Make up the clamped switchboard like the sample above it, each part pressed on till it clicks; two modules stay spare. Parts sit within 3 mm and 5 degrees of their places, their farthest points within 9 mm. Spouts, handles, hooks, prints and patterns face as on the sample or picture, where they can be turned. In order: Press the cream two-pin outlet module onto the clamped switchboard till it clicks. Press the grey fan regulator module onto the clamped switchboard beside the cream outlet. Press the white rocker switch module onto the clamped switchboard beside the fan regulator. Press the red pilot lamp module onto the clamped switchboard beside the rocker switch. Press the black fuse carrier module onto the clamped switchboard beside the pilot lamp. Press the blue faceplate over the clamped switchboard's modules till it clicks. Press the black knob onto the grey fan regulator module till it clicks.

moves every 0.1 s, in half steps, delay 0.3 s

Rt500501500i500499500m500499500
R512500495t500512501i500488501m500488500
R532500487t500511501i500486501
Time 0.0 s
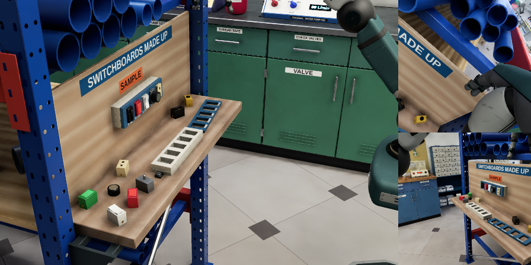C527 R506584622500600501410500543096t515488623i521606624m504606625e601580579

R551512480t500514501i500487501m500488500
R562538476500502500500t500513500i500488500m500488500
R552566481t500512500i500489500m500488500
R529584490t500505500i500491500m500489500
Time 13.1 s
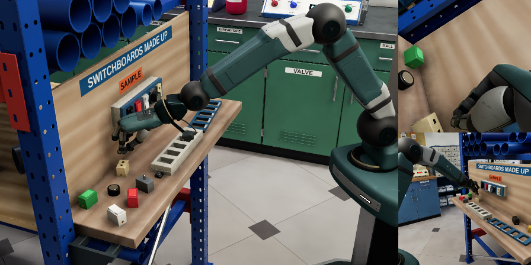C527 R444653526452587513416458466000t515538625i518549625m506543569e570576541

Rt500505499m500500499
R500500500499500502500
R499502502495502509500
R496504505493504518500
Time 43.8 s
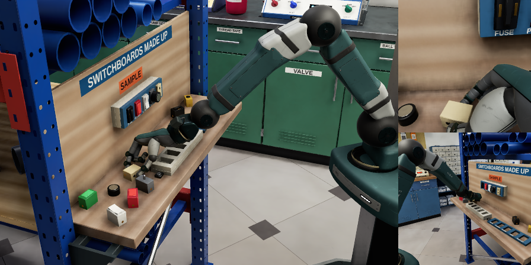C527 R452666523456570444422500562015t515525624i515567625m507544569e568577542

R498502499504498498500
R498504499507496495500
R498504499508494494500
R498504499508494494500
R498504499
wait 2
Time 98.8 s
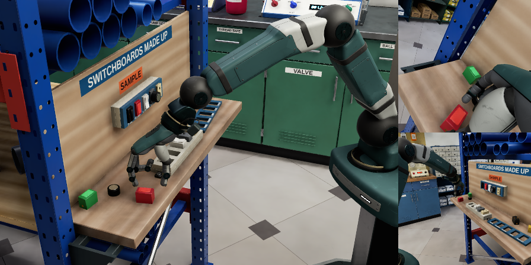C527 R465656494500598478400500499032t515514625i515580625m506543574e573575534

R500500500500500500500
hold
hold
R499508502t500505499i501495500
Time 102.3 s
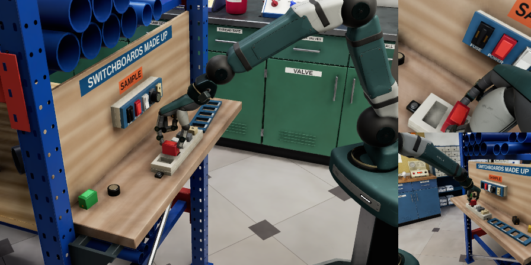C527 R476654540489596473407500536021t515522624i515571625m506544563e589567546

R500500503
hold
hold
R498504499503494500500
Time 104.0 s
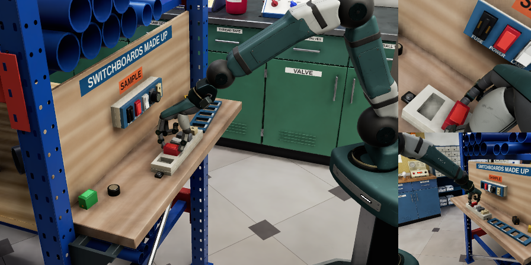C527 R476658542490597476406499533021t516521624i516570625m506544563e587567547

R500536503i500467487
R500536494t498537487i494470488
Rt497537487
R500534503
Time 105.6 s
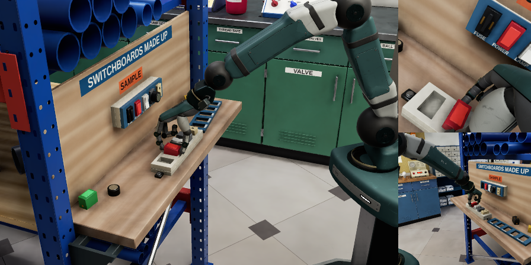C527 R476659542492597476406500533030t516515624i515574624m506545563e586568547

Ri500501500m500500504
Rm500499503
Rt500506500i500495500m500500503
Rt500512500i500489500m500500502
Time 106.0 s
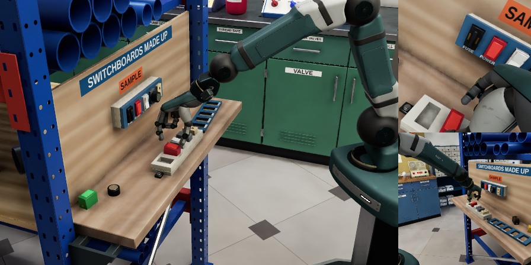C527 R476653542486595474407496537030t516515624i515576625m506544571e591566547

Ri500489500
Rt500510500i500490500
Rt500502500i500496500
Rt500502500i500497500
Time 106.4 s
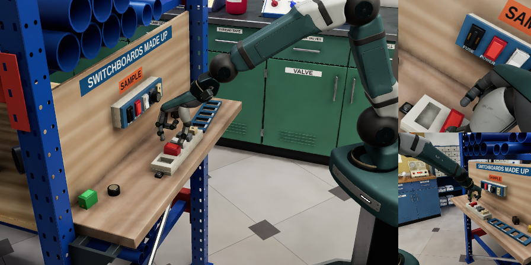C527 R476653542486595474407496537019t515523624i515570625m506544574e591566547

Rt500502500
hold
Rt500501500i500498500
Rt500507498i501492498m500500498
Rt500502500i500498500m499500500
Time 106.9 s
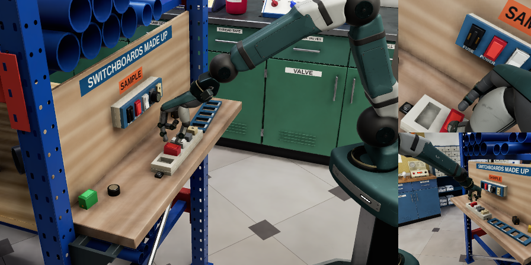C527 R476653542486595474407496537009t515529624i515563625m506544574e591566547

R503504500t500507498i501494498m500500498
R506510500t500498501i500502501m500500501
R503514503i499504501
R499514504
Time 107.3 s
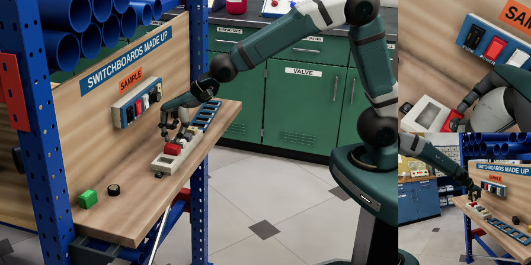C527 R476653542486595474407496537002t516533623i516558624m506544573e591566547

Ri499505501
R497510503i499506501
Ri499507502
R499510502t499499501i498508502
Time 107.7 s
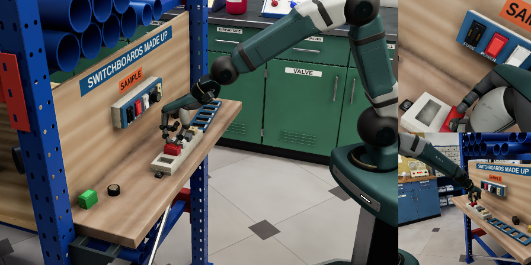C527 R477654542485595474407496537003t516532624i516557624m506544574e591566547

Ri500502501
Ri500499500
R499512502501500493500i500498499
R497512503500500487500t498499500
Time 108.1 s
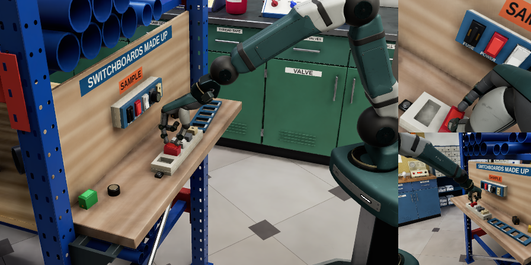C527 R477654542486595474407496537007t516531624i515564626m506544574e591566547

R497512503499500489500
R500512503
Rt497499500
Rt497500500
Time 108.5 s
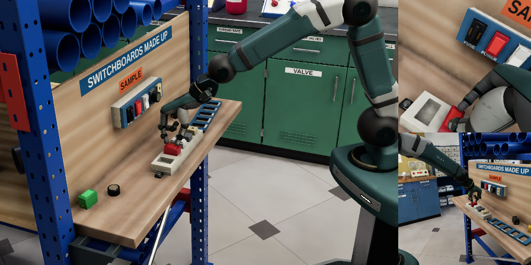C527 R476655542490596474407500537007t516531625i515563625m506544574e589567547

R502512501500500497500
R500520503501500490500
R500526503500500484500i500500501
R500526503t496500500
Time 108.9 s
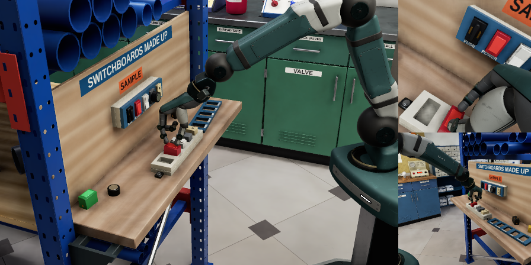C527 R476655542491596474407501537007t516531625i515562625m506544574e589567547

Rt496501499
hold
Rt496502499
hold
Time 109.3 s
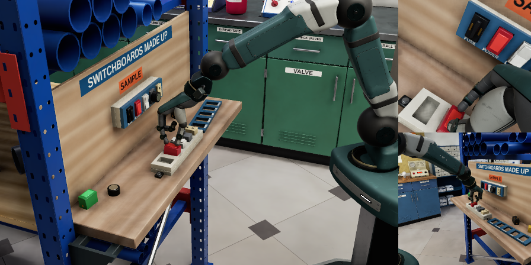C527 R476655543496596474407507537008t516530625i516562625m506544574e586568547

R504522495500498494500
R502526494501498490500i499501500
R499530492500498487500t498502500
R501530490499500489500t499502500
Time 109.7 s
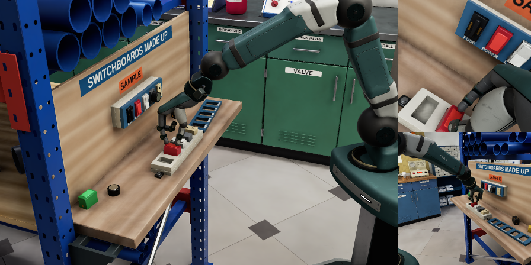C527 R476655543496596474407506537007t515530624i516562626m506544574e586568547

Rt500502500
hold
Rt501502500
R503530490500498494500i499501501
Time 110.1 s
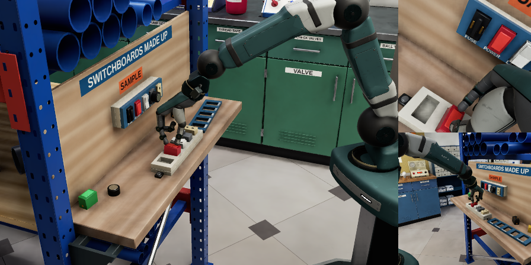C527 R476655543500597474408510537007t513531624i515562625m506544574e585568547

R500532487501498490500t502502500
R499534483499498486500
hold
Rt503501500
Rt504501500
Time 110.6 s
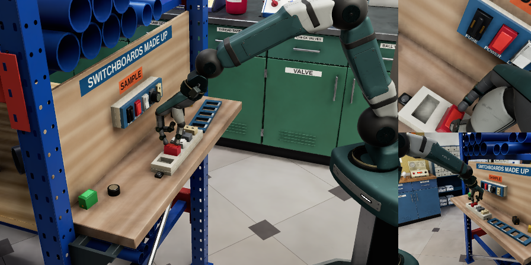C527 R476656543503596474408513537006t513532624i515563626m506544574e584569547

Rt504500500
R503524490t503495500i499505500
R501512493500502494500t503480500i500519499
R502498501t501477499i500522499
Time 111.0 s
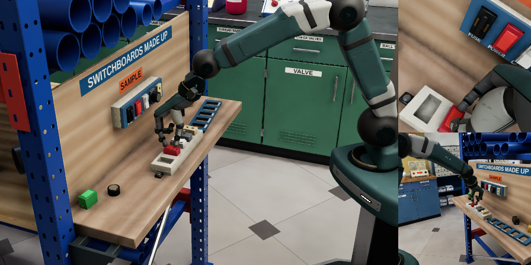C527 R475656543505596474408515537006t514533624i515563626m506544574e582569547

R504494517498506499500t499484500i500523499
R513492540497512500500t498496500i500506500
R527498564497518500500i500497500
R534502584497524500500t499503500i500494501
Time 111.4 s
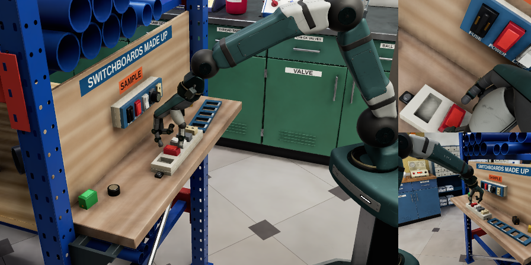C527 R475656543506596473409517538033t518514624i515581625m506544574e582570547

R539500593496526502500
R541500597497528503500
R541500600497528503500i500499500
R540500599499528502500
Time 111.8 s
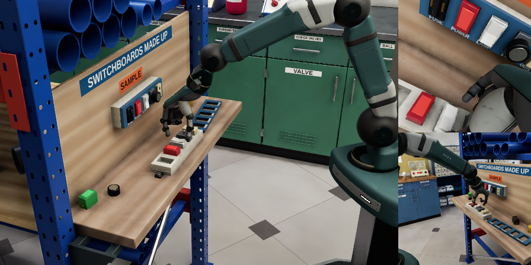C527 R481656557501595470415517550033t515514624i515581625m506544574e587568550

R541500600497528500500
R541500600499528502500
R543500601497528503500
R539500600497530503500
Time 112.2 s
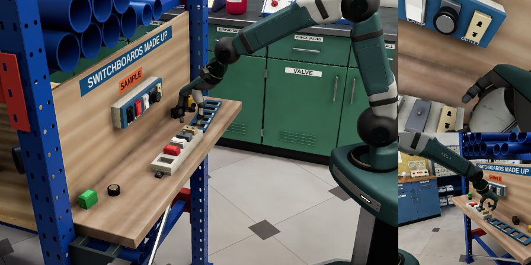C527 R489656577493595469427517566032t515515624i515580625m506544574e593566553

R522500602497528503500
R497500600497524503500
R463502581497516503500
R434502560497510503500
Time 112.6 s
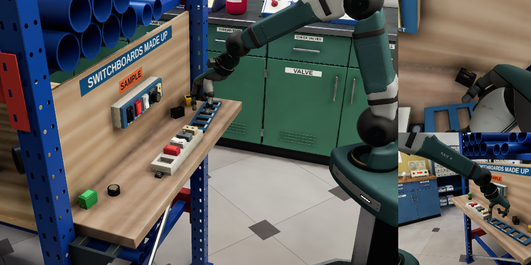C527 R497655597484594469443517580032t515515624i515579625m506544574e596565556

R435502540
R453502525500502503500
R475500511
hold
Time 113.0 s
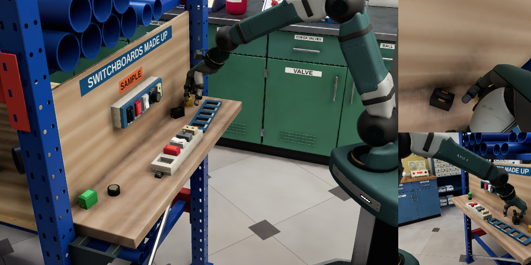C527 R487656612479593469452518586032t515515624i515579625m506544574e588569563

hold
hold
R500514494
R496528489500498500500
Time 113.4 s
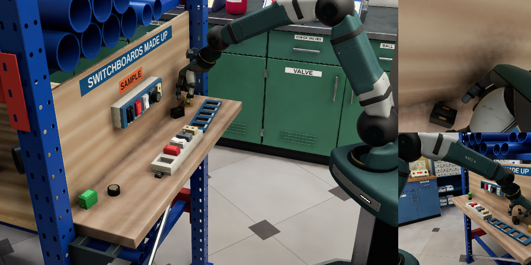C527 R482656615478593469452518586032t515515624i515579625m506544574e582572566

R493534489
R495534493500498500500
R506522490
R518508484
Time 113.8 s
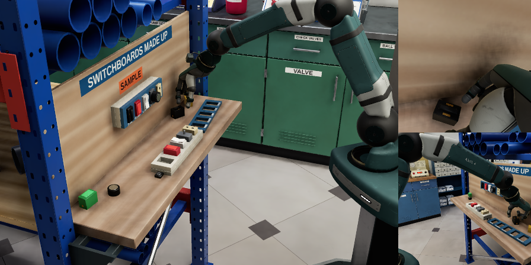C527 R482659613478592469451518585032t515515624i515579625m506544574e582572566

R527498481
R528500479500498500500
R525500477
R520500473500496500500
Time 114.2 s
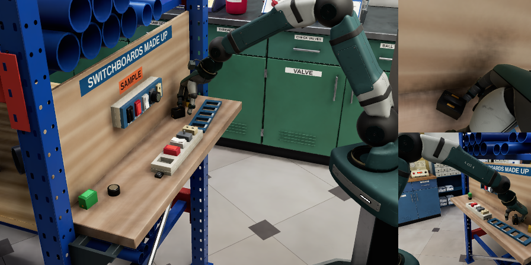C527 R484663611478592469451517585032t515515624i515579625m506544574e582572566

R516500469500496500500
R511500468500496500500
R504500467500494500500
R499498470500494500500
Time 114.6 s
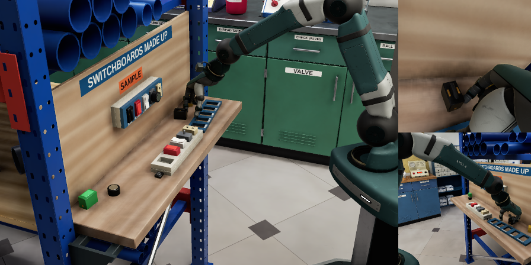C527 R489663605479593468449517584032t515515624i515579625m506544574e586570563

R500498482
R501492493
R498476499
R493464502502498501500
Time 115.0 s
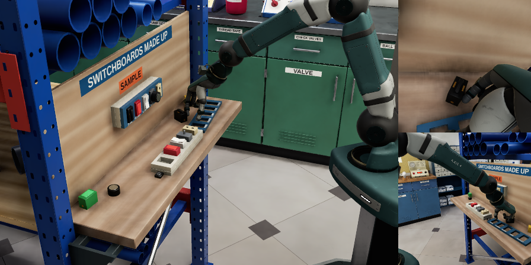C527 R490663599480593468446517582032t515515624i515579625m506544574e589568560

R477466512510492506500
R458478522518486513500
R456498521518486513500
R466506516514488512500
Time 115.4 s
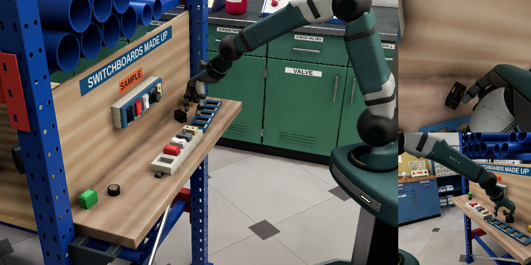C527 R489658599479593469445515582032t515515624i515579625m506544574e590567559

R482508509509494508500
hold
hold
hold
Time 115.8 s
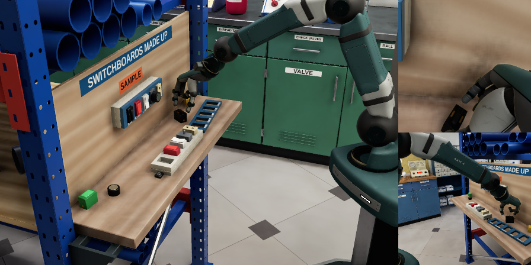C527 R481657604474594478436501577032t515515624i515579625m506544574e587569561

R499510504499502502500i500499500
R498518509499504502500t500504500i500495500m500500499
R499524507t499500500i500499500m500499500
R500524503t500501500m500499500
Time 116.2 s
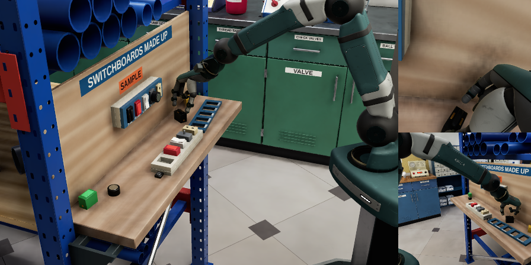C527 R481657604473594478436500577032t515515624i515579625m506544574e587569561

R500516500t500499500m500500501
hold
hold
hold
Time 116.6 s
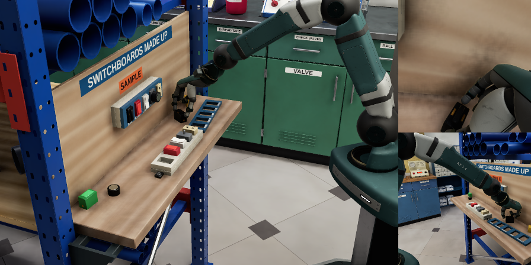C527 R480662605473594478437500578029t515516624i515578625m506543574e584570562

Rt500505500i500495500
hold
Rt500505500i500495500
Rt500504500i500495500
Rt500499500i500499500
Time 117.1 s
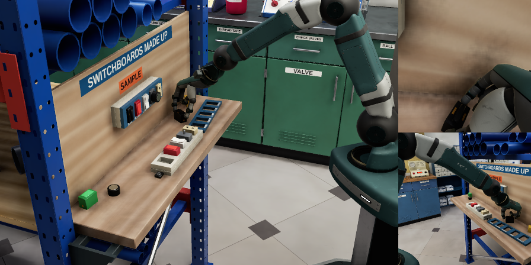C527 R480663605473594478437500578027t515518624i515576625m506544575e584570562

Rt501507499i501492499m500500498
Rt501515497i502485497m500500497
Rt502521495i503480495m500500497
R500488500m500500497
R500468500t502522495i502479494m500500497
R504442498m500500497
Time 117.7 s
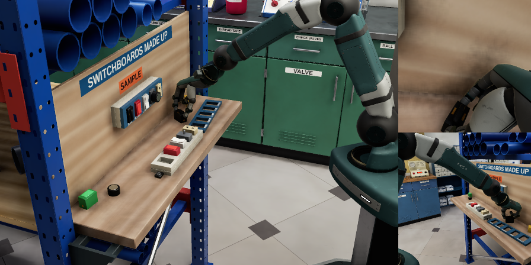C527 R480663605473594478437500578022t515521624i515572626m506544573e584570562

R510418498t502521495m500500497
R522424480500498500500
R538456448500494500500m500500497
R531486419500488500500
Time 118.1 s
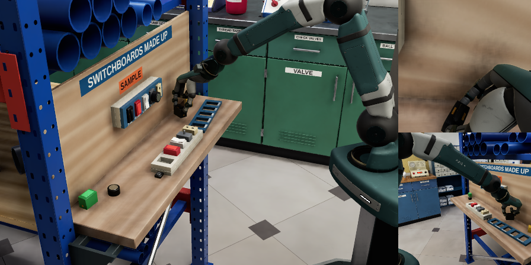C527 R481656605472594478437500578020t515522624i516571625m506544569e587569561

R503496403498482499500m500500497
R481500395500478497500
R472502393500476500500
R472500390500476500500m500501498
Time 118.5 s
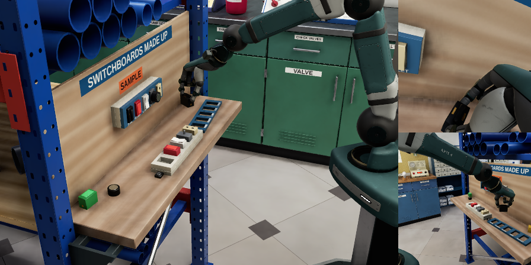C527 R487645595473594477434499575020t515522624i515571625m506544566e597565555

R473500389498476499500
R472500390498476499500
R470500389500476500500
R472500387500476500500
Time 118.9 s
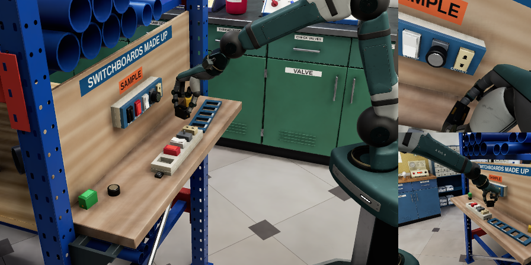C527 R483645574478594473423500563021t515522624i515571625m506544564e598564551

R473500389500478500500
R474508397499480502500
R478524411499484502500
R486538436500488500500
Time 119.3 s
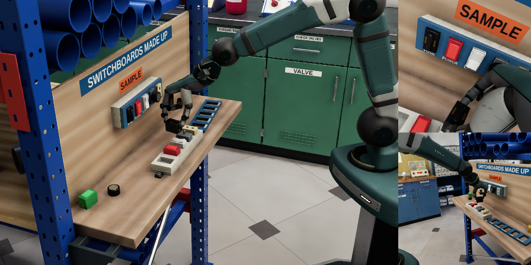C527 R477646551484594470413500549021t515522624i515571625m506545563e595565548

R494542469
R501534490
R500516497
hold
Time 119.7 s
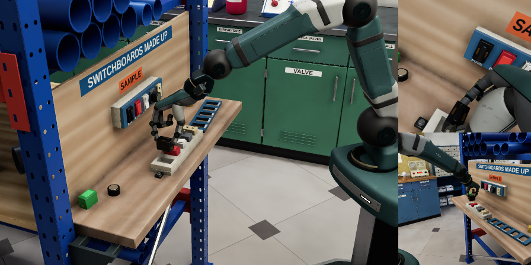C527 R473650534487594469407500538021t515522624i515571625m506545563e589567545

R500500500
hold
R500502500503496500500
R500504497507490498500
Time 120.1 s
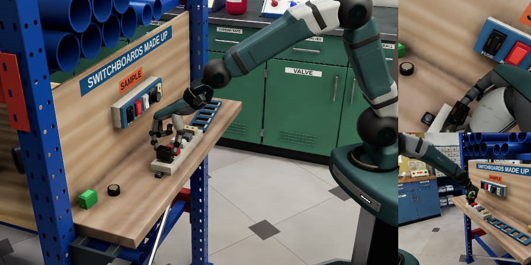C527 R473654532487594468407500537021t515522624i515571625m506545563e587568545

R500506494508490496500
R500508497
R500510500
R500514500
